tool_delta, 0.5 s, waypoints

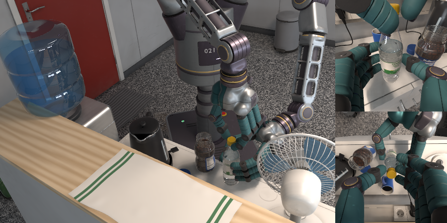R 142 849 956, 0 100 1, 80 0 -60, 24, tips 0 -28 232, 37 26 234, 0 24 235, -37 24 234. L 136 979 947, -84 25 -48, -50 0 87, 52, tips 0 41 230, 37 -38 234, 0 -40 234, -37 -41 234. Camera 1870, -7 60 80, 99 11 0

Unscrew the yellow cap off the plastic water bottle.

R500500500500500500497t500503500i500492501m500499500r500491500 L499500500500500500485t500476493i500512497m500514496r500517495
